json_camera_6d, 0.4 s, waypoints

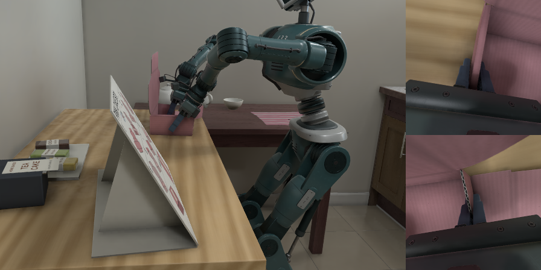R -146 -82 1642, -40 89 23, -8 -29 95, 2. L -111 -28 1414, -59 78 20, 1 -25 97, 14. Base. Camera 405, 3 -96 -28
{"right": {"position": [-0.146, -0.082, 1.642], "rotation": [-0.912, -0.364, -0.188, -0.083, -0.285, 0.955], "gripper": 0.002}, "left": {"position": [-0.111, -0.028, 1.414], "rotation": [-0.806, -0.577, -0.137, 0.011, -0.245, 0.969], "gripper": 0.014}, "base": [0.000, 0.000, 0.000]}

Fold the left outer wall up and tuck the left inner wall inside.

{"right": {"position": [-0.141, -0.064, 1.646], "rotation": [-0.918, -0.335, -0.210, -0.115, -0.284, 0.952], "gripper": 0.000}, "left": {"position": [-0.114, -0.032, 1.410], "rotation": [-0.792, -0.594, -0.139, 0.003, -0.232, 0.973], "gripper": 0.011}, "base": [0.000, 0.000, 0.000]}
